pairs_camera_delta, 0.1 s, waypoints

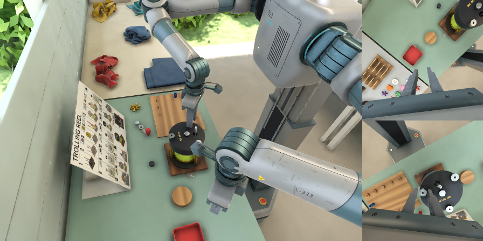R 43 2 939, -4 67 74, -37 68 -63, 33. L 101 230 618, -3 67 74, 44 -66 61, 31. Base. Camera 874, 3 -67 -74

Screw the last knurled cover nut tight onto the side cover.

R: position x=+0 y=+0 z=+0 rotation rx=+1.6 ry=-33.1 rz=-37.0 | L: position x=+0 y=+0 z=+0 rotation rx=-0.1 ry=+0.0 rz=+0.0 | base forward=+0 left=+0 turn_left=+0.0
